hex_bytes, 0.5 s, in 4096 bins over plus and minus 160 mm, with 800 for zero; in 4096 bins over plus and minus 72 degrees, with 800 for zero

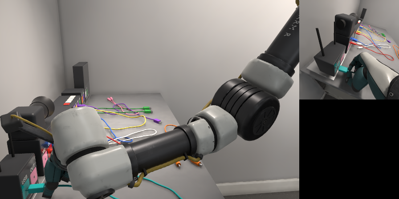R -213 317 436, -41 91 -3, -12 -2 99, 0, tips 15 37 106, 19 52 108, 7 45 63, -10 43 56, -22 41 51. Base. Camera 1132, 0 26 96, 100 0 0

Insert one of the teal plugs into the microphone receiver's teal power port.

8238037FE8018037FDFFE800800800800800800800800800800800800800800800800800800
